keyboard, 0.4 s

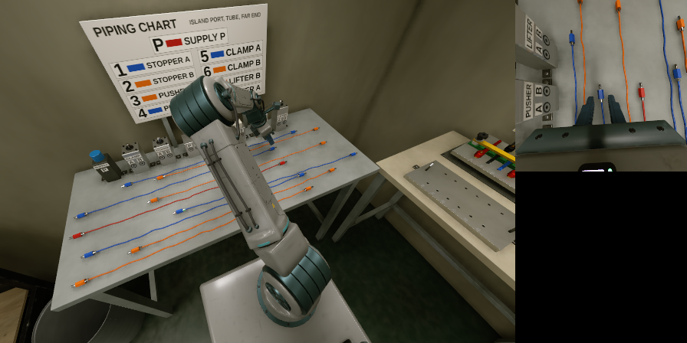R 54 570 676, 39 91 17, 42 -1 -91, 25. Base. Head -24 49. Camera 638, 0 76 65, 100 0 0

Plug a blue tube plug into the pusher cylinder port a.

> d5 f13 w4
